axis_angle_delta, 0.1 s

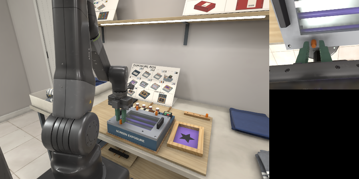R 339 29 910, 0 0 -100, -1 -100 0, 23. Base. Camera -158 -326 1286, 82 46 -34, 49 -87 0

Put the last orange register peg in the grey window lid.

position: 1.0 -0.9 2.3; rotation: 0.31 -0.94 -0.17 0.1
base: 0.0 0.0 0.0
